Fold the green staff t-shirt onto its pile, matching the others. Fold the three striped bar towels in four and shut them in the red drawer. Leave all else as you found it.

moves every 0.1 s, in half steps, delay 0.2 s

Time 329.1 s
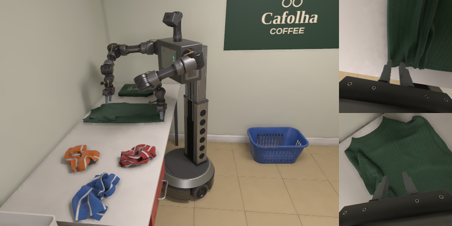C527 R364700700479597509538500592036e381603747 L477724663500600500514500599020e453629612

L500518497e516532488
L499510496500500500497e509516489
L496504488e507506485
L493504480
L491504474
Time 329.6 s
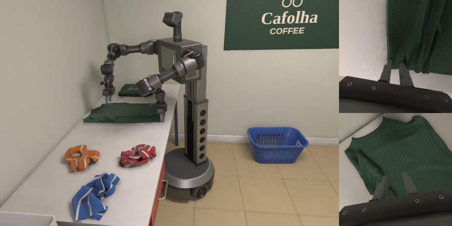C527 R364700700479597509538500592036e381603747 L476727662500600501514500599017e456634609

L490504468
L490504468
L489504471
L490504473
L491504477
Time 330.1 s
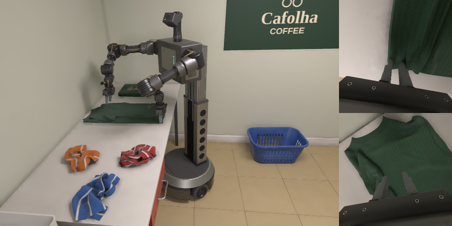C527 R364700700479597509538500592036e381603747 L474727656500600501514499599017e458633602

L494502482
L497494490
L498484494
L500462500
L501440504e474438516
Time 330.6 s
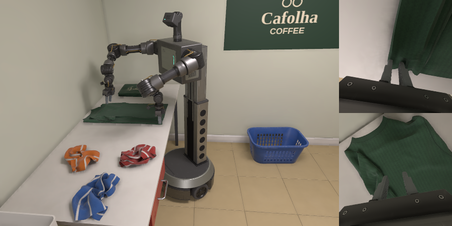C527 R364700700479597509538500592036e381603747 L473726652500600500514500599017e459631598

L498418511e466414529
L495408521
L494412526
L493424525
L496454515
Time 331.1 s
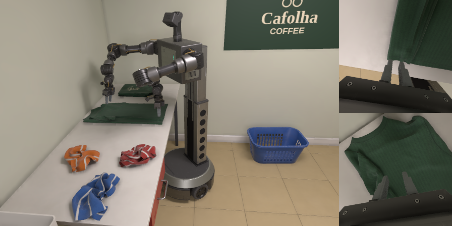C527 R364700700479597509538500592036e381603747 L472705656499600500514500599017e452612604

L499482506
hold
hold
hold
R512498496500494497500 L493498493498494501503
